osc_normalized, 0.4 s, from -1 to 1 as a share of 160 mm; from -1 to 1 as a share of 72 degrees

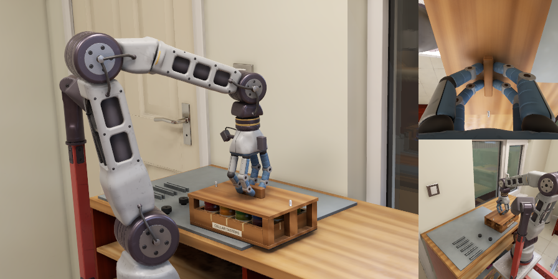R 589 -55 110, 1 0 -100, 99 15 1, 15, tips 18 -16 146, 18 16 146, -18 15 146, -18 -16 146. Base. Camera -418 -1314 601, 56 80 -22, 81 -58 -5

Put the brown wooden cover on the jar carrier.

[-0.150, 0.416, 0.106, 0.000, 0.005, 0.390, 0.17, 0.000, -0.100, 0.002, 0.000, 0.122, 0.001, 0.000, 0.104, 0.002, 0.000, -0.097, 0.002, 0.000, 0.000, 0.000]
